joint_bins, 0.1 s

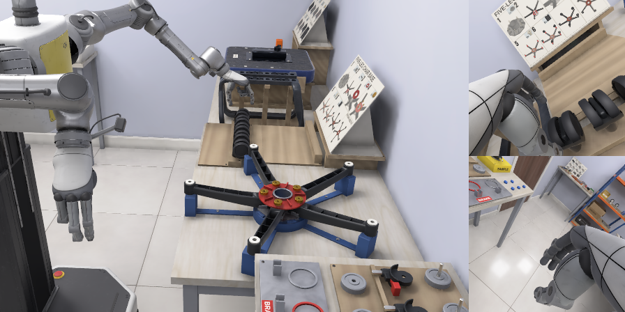R joints 103 122 -105 124 -114 91 -79, 365 -578 1093, 0 0 -100, 17 -99 0, 38, tips 14 24 134, 26 77 136, 7 78 135, -11 44 71. L joints 58 86 -96 86 45 -7 61, 658 603 908, 13 0 -99, -99 1 -13, 52, tips 11 -4 134, 16 -98 136, 6 -47 81, -11 -43 72. Torso joints 761. Base. Camera 640 -1289 1620, 0 89 -46, 100 2 4

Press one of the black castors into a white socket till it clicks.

128 128 128 128 128 128 128 92 128 128 128 128 128 128 128 128 128 128 128 128 128 128 128 128 128 128 128 128 128 128 128 128 128 128 128 128 128 128 128 128 128 128 128 128
